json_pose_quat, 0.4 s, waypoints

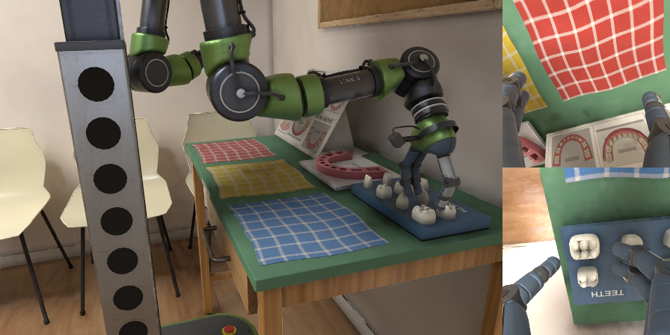R 462 -332 859, 0 0 -100, 2 100 0, 59, tips 0 -39 146, 12 38 146, -12 38 146. L 300 399 940, 0 0 -100, 42 91 0, 126, tips 0 75 145, 12 -74 147, -12 -74 147. Base. Camera -52 -913 1147, 26 92 -30, 96 -28 -4
{"right": {"position": [0.462, -0.332, 0.859], "rotation": [0.000, -0.008, -1.000, -0.002], "gripper": 0.059, "thumb": [0.000, -0.039, 0.146], "index": [0.012, 0.038, 0.146], "middle": [-0.012, 0.038, 0.146]}, "left": {"position": [0.300, 0.399, 0.940], "rotation": [0.001, -0.216, -0.976, -0.001], "gripper": 0.126, "thumb": [0.000, 0.075, 0.145], "index": [0.012, -0.074, 0.147], "middle": [-0.012, -0.074, 0.147]}, "base": [0.000, 0.000, 0.000]}

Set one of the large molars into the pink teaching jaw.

{"right": {"position": [0.462, -0.334, 0.821], "gripper": 0.060, "thumb": [0.000, -0.040, 0.145], "index": [0.012, 0.038, 0.147], "middle": [-0.012, 0.038, 0.147]}, "left": {"rotation": [0.000, -0.216, -0.976, -0.001]}}
